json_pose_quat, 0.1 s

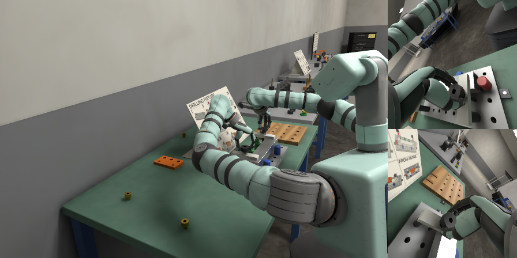R 673 -212 122, 0 0 -100, 27 -96 0, 31, tips 12 17 104, 20 61 105, 5 60 106. L 552 -5 123, 0 0 -100, 40 91 0, 31, tips 14 -17 105, 20 -60 105, 6 -60 105. Base. Camera -258 661 589, 83 -45 -34, -49 -87 -4
{"right": {"position": [0.673, -0.212, 0.122], "rotation": [0.001, 0.991, 0.136, 0.000], "gripper": 0.031, "thumb": [0.012, 0.017, 0.104], "index": [0.020, 0.061, 0.105], "middle": [0.005, 0.060, 0.106]}, "left": {"position": [0.552, -0.005, 0.123], "rotation": [0.000, -0.206, -0.978, 0.002], "gripper": 0.031, "thumb": [0.014, -0.017, 0.105], "index": [0.020, -0.060, 0.105], "middle": [0.006, -0.060, 0.105]}, "base": [0.000, 0.000, 0.000]}

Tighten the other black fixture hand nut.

{"right": {"position": [0.673, -0.213, 0.121], "rotation": [-0.002, 0.949, 0.314, -0.002], "gripper": 0.036, "thumb": [0.012, 0.013, 0.104], "index": [0.020, 0.064, 0.105], "middle": [0.005, 0.064, 0.105]}, "left": {"position": [0.552, -0.004, 0.123], "rotation": [0.002, -0.030, -1.000, -0.002], "gripper": 0.035, "thumb": [0.014, -0.013, 0.105], "index": [0.020, -0.063, 0.105], "middle": [0.006, -0.064, 0.105]}}
